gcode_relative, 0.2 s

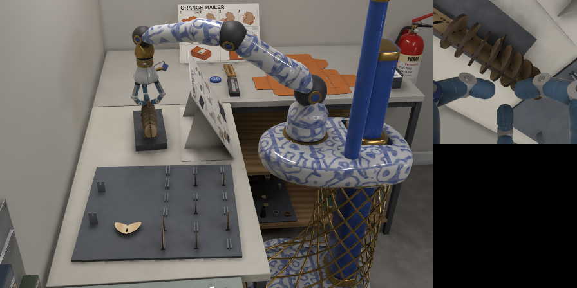R 619 -143 180, 0 2 -100, -19 98 2, 23, tips 0 -20 133, 17 10 132, -17 10 133. Base. Camera 518 1508 1030, -8 -84 -53, -100 9 1

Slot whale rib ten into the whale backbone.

G91 G1 X-5.0 Y47.8 Z-0.8 A0.4 B-0.5 C6.8 S23.3
